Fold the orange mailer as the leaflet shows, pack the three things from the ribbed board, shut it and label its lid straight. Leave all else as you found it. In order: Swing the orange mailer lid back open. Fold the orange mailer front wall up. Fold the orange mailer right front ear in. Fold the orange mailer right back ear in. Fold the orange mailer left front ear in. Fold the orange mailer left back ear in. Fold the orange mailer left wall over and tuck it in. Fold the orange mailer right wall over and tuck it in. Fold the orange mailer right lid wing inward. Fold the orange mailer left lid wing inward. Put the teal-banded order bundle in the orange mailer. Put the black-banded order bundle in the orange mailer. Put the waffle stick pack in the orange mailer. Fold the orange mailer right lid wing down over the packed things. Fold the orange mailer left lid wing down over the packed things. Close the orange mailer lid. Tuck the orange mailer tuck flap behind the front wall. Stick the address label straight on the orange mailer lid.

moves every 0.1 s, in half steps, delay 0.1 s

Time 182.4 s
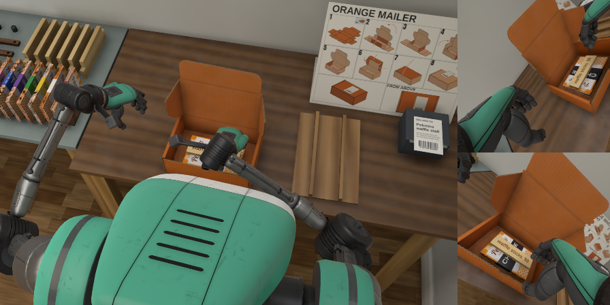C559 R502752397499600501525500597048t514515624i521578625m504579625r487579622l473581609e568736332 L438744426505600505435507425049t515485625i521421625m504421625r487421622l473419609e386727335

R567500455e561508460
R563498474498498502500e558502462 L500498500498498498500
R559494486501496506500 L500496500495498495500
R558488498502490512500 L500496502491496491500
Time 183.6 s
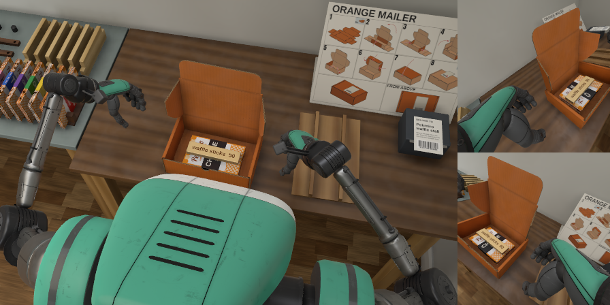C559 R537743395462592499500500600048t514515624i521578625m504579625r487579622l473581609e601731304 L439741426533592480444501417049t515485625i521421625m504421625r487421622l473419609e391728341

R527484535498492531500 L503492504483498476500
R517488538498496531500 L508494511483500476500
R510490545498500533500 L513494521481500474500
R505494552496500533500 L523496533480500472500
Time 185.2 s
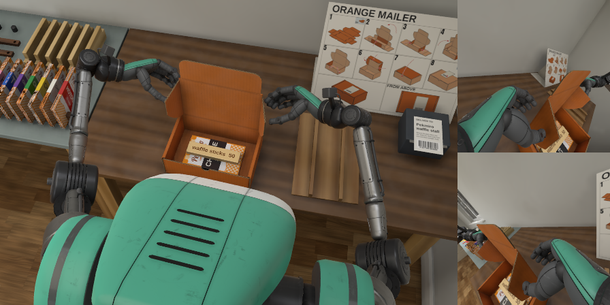C559 R526736425414549491491502600048t514515624i521578625m504579625r487579622l473581609e581736324 L466736441571550450443498418049t515485625i521421625m504421625r487421622l473419609e417725362

R464500503t501500500 L530498486
R480500503 L519498493t500500499
hold
hold
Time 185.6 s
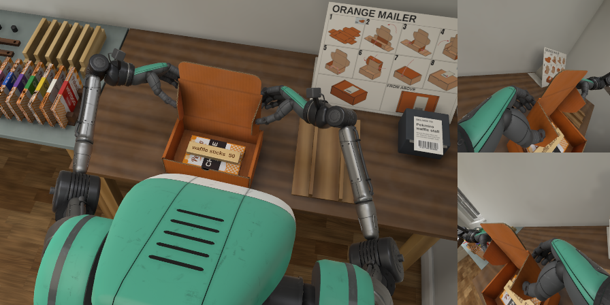C559 R520736425414550491491502600049t514515624i521578625m504579625r487579622l473581609e579736325 L471736438571549449443498418049t514486624i521421625m504421625r487421622l473419609e418727361

Rt501500500 Lt501499500
R500498498502500500500t501503500i500497500m500497500r500497500l500498500 L500500498502500500500t501500500i500503500m500503500r500503500l500502500
R497500490510500499500t501504500i500498500m500499500l500497500 L499502490508500499500t501496500i500502500m500501500r500505500l500506500
R493502481518500496500t501508500i500496500m500498500 L495502480518500498500t501492500i500504500m500501500r500505500
R492506471527500492500t501512498i500494499m500497499r500496500l500495500 L492506471528500494500l500503500
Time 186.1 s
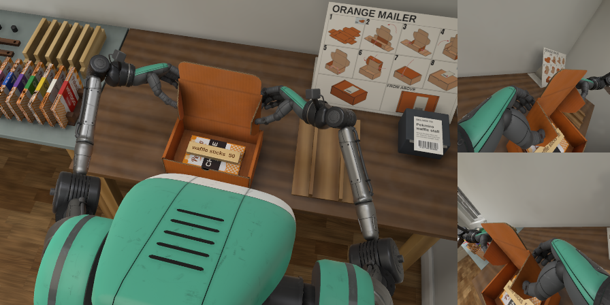C559 R520736424414551493491498600044t515517624i521576625m504577625r487577622l473579609e579738322 L471736437571551451443502418046t515484624i521423626m504423625r487425622l473423609e416730358

R492506467533500492500t500505500i500497500m500498500r500495500e514524452 L492508467533500490500t501493500i500504500m500502500r500503500l500503500
R492510467531500494500t500496500i500499500r500501500l500501500 L492510469531500490500i500504499m500503499r500503500l500503500
R492512471529500494500r500502500 L494510472529500492500t500495499i500505499m500504499r500503500l500503500
R493514477529500492500t500494501 L495512474529500492500t500497499m500503500r500503500l500503500
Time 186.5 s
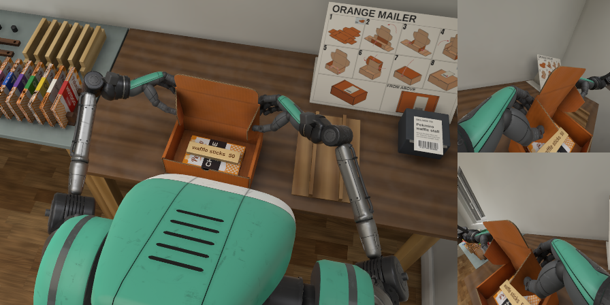C559 R518738418417556505490477597040t515521624i521575625m504575625r487574622l473577609e581743313 L469738432574556464444523421038t516478624i521426625m504425625r487429622l473427609e413738348

R493514479529500492500t500496501r500501500 L493516477529502492500t499499500i499503500
R493514479528500494500 L493518479527502492500t499501500i499502500m500500501
R493516479528500494500 L495518478527500492500
R495518480527500492500t500501500 L495518480528500494500t500502500i500502500
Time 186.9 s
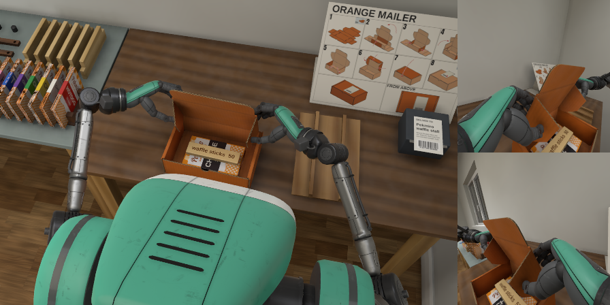C559 R517741415420558517489458590045t515516625i521575625m504575625r487576622l473578609e581747305 L468741428578558475445542428037t515478624i521425625m504427625r487431622l473429609e413744341

R495518480529500492500 L495520480528500494500
R496518482529500494500t500502500 L496520482529500492500
R494520483529500494500 L498522482529500490500
R496518484528500494500t501502499 L498522484527502492500
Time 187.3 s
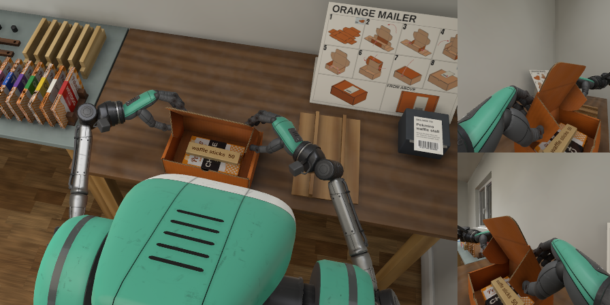C559 R516745411423557530486441579044t515516625i521576625m504575625r487576622l473578609e578750298 L467744424581557488449560438038t515479624i521424626m504426625r487431622l473429609e415748334

R496518486527498490500t501499499i500502500m500503500r500503500l500503500 L498522484528502496500i500502500
R498516488522494481500i499503500 L496518486527506505500i500501500
R498514486517492474500 L496516486526510515500i500499500m500499500r500499500l500499500
R500510488512490468500t500499500i500501500 L494512489525512523500t500502500m500498500r500498500l500498500
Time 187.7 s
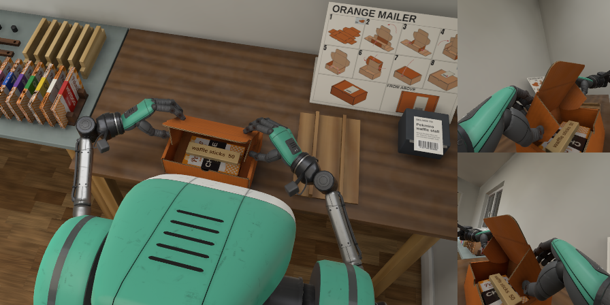C559 R516748408429559538478430567047t516516624i521578625m504578625r487578622l473581609e577751294 L466748422581558498448571452039t515479624i521423626m504426625r487431622l473429609e416750331

R500510488510490468500t500497500i501502500m500503500r500503500l500503500 L495512491523512525500t500501500i500501500m500499500r500499500l500499500
R503506490506488469500t499496500i501503500 L493510493519512526500t500501500i500501500m500499500r500499500l500499500
R503506492502488471500m500503500 L495508495517512524500t500504500i500499500m500496500r500496500l500496500
R505504495503488475500t500499500i500501500 L494508497515512522500t500507500i500497499m500494500r500489500l500491500
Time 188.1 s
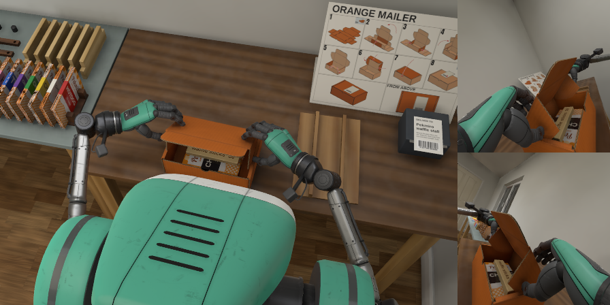C559 R517751406440571537457433561053t515512624i521581625m504580625r487581622l473583609e583748297 L464751420570571502433567469043t515481624i521420626m504425625r487429622l473428609e413748333

R503506496501486478500 L496508497511514521500r500489500l500491500
R501508494497488478500 L496510497507512519500r500493500l500493500
R501512494493492481500r500501500l500501500 L497510494505508520500m500499500l500496500
R497518490492496483500 L498518488501504520500
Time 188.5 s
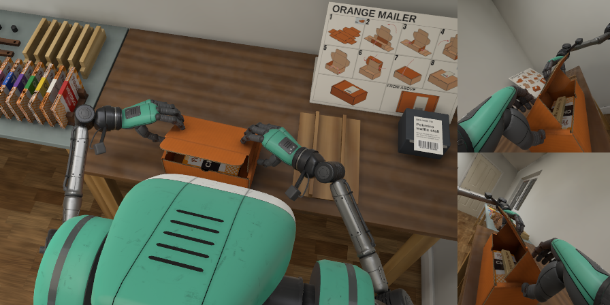C559 R518753405450581532442442557055t515512624i521583625m504581625r487581622l473584609e586745301 L463753419559580503422559480055t515487624i521416625m504419625r487418622l473417609e410745335

R494524487490498485500 L500524486496502519500
R494526487488498485500 L500526488496502519500t500501501i499502501
R499522490488498485500t500497500i500501500m500503500r500503500l500502500 L497522490496502519500t500503501i499500501m501497500r500497500l500498500
R509512493493498491500t500492500i500508500m500508500r500508500l500505500 L490514497498502512500t500508501i499493501m501491500r500492500l501496500
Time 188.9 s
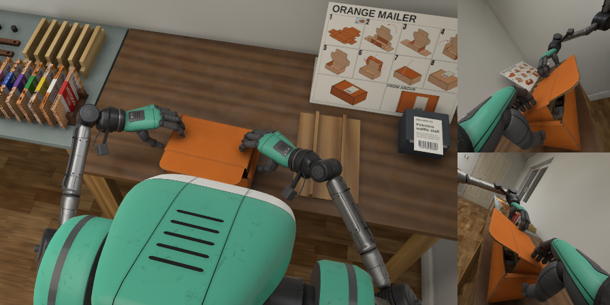C559 R517758402459588524435453560055t515512624i521582625m504582625r487582622l473585609e587743302 L462758417548588501414547481056t515488624i521417625m503418625r487418622l473416609e407745334

R521502493t500487500i500514500m500513500r500513500l500509498 L478506503t500513500i500485500m501485500r500487500l500492498
R539496491t500484500i500516500m500516500r500513500l500511496 L461496509t500516500i500479498m501479499r500484500l500489496
R557492487i500511500r500511500l500509496 L444492515i500484497m500483498
R574486482500500502500l500507497 L426488522500500498500i500491497m500495499r500494499
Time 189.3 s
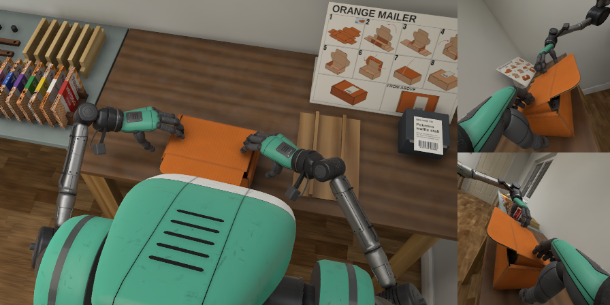C559 R523758400461589523434456560088t515496624i521600625m504598626r487597622l473595607e591741299 L456759418545589500412544481093t515505625i521396625m505397625r487401622l473407608e405742336

R580484481 L420482521i500502501m499503501l499494497
R555488487 L445486513500500498500m499505501
L478494505i501504501
hold
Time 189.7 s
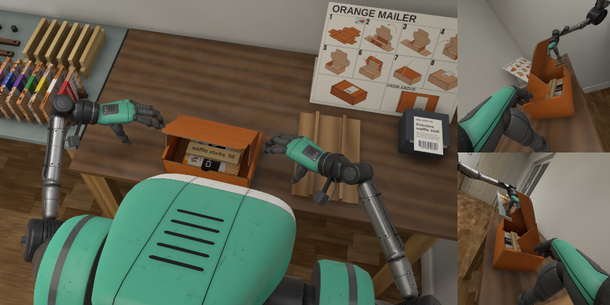C559 R536756397460589523434455560093t515493624i521601626m504601625r487601622l472600604e597738294 L443756421546589500413545481095t515507624i521396625m504398625r487398621l473402606e402739338

hold
hold
hold
R502494498500508514500t500503501i500498500r500498500l500498501 L500498500t500495500i500506500m500506500r500506500l500506503
